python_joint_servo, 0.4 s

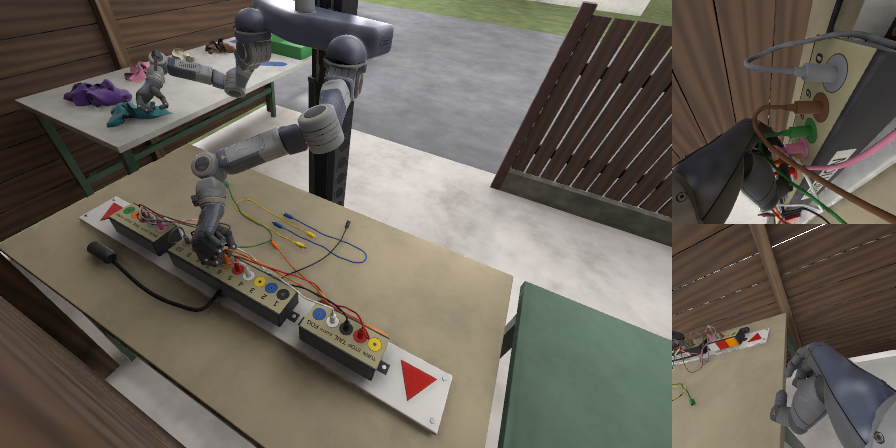R joints 98 50 -58 78 104 -89 -5, 397 -431 921, 8 82 -57, 100 -9 0, 11, tips 18 28 106, 18 65 108, 7 43 75, -10 41 66, -22 39 59. L joints 25 87 -112 66 36 -82 53, 643 319 871, -8 72 -69, -98 -18 -8, 1, tips 15 -34 106, 19 -56 110, 7 -45 63, -10 -43 56, -22 -42 51. Torso joints 516. Base. Camera 866 806 1482, -58 -43 -70, -64 77 6
right.servo_j([1.704, 0.877, -1.016, 1.355, 1.813, -1.545, -0.092])
right.gripper.move(0.011)
right.move_thumb(0.018, 0.028, 0.106)
right.move_index(0.018, 0.065, 0.108)
right.move_middle(0.007, 0.043, 0.075)
right.move_ring(-0.010, 0.041, 0.066)
right.move_little(-0.022, 0.039, 0.059)
left.servo_j([0.438, 1.514, -1.953, 1.146, 0.620, -1.425, 0.929])
left.gripper.move(0.001)
left.move_thumb(0.015, -0.034, 0.106)
left.move_index(0.019, -0.056, 0.110)
left.move_middle(0.007, -0.045, 0.063)
left.move_ring(-0.010, -0.043, 0.056)
left.move_little(-0.022, -0.042, 0.051)
torso.move(0.516)
base.move(0.000, 0.000, 0.000)

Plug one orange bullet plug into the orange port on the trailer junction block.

right.servo_j([1.703, 0.873, -1.019, 1.350, 1.810, -1.542, -0.099])
right.move_index(0.017, 0.065, 0.107)
left.servo_j([0.425, 1.487, -1.969, 1.131, 0.602, -1.414, 0.965])
left.gripper.move(0.000)
left.move_thumb(0.022, -0.063, 0.086)
left.move_index(0.025, -0.029, 0.085)
left.move_middle(0.007, -0.045, 0.064)
left.move_little(-0.021, -0.041, 0.051)
torso.move(0.519)
